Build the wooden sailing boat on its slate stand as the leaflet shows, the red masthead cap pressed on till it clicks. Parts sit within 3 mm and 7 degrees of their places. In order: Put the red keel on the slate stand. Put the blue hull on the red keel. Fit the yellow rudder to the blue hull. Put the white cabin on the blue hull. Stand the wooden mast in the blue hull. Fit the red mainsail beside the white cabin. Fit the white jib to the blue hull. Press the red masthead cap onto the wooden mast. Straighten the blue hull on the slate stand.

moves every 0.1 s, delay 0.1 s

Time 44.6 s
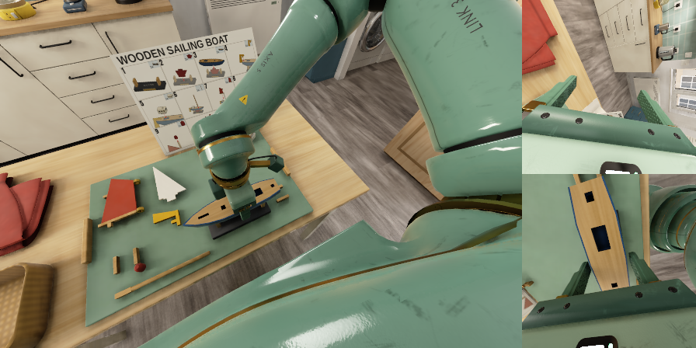C558 R483607291500600500545500411069e534514327 L348522307466565568520434572110e381553245

R501498500
R501493500
R499486499
R489477498500501501500
R476472498500502503468
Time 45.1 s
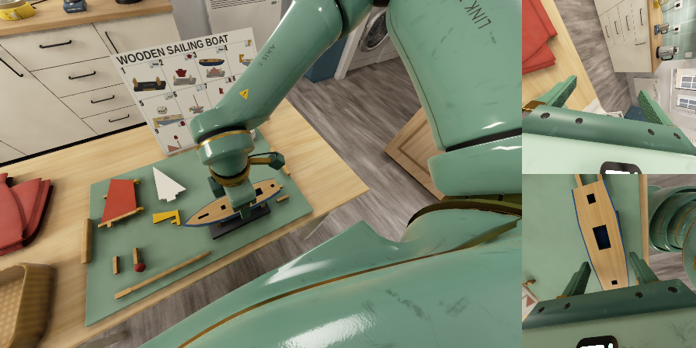C558 R483605291500600500545500411069e535512326 L348522307466565568520434573110e381553245

R458480497499504508500
R444492496497507512500
R438501495496508514500e471516497
R436507495496509515500
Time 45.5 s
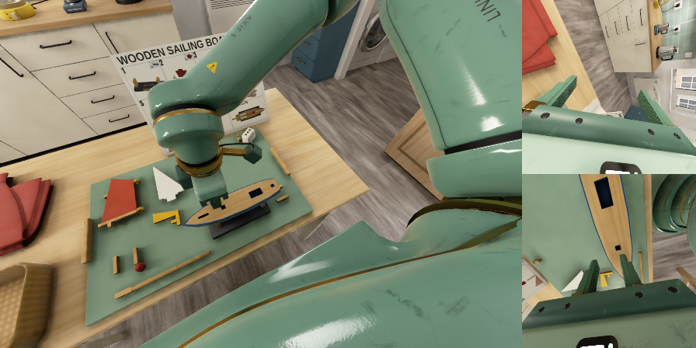C558 R467597290490599498539502408037e530511324 L348522307466565568520434573110e381553245

R437512494496509515500
R439517495496508515500
R441524496496508515500
R447530496495508515500
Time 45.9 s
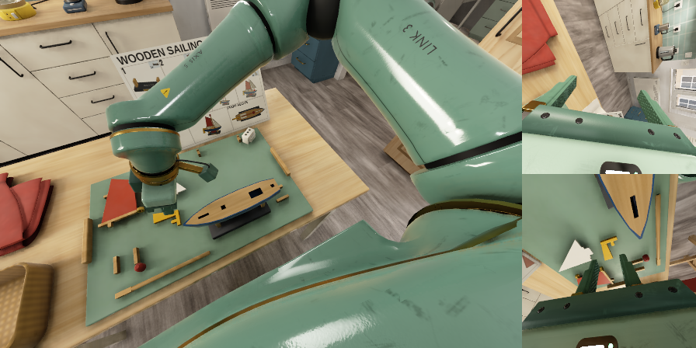C558 R440601287470595494527503404037e517522322 L348523307466565568520434573110e381553245

R462531496496506511500
R477530498498503507500
R490522499
R497512499
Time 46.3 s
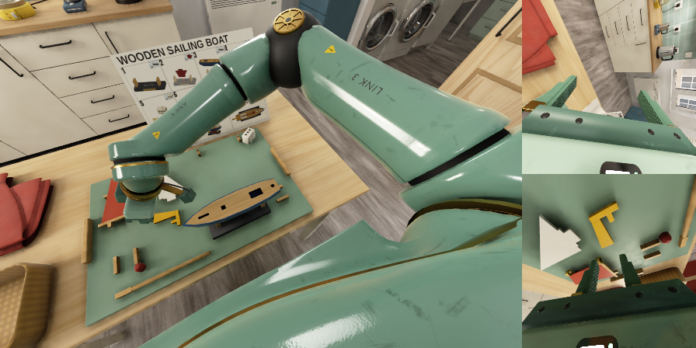C558 R423614286456589492518500402037e508537320 L348523307466565568520434573110e381553245

R500505500
hold
hold
hold
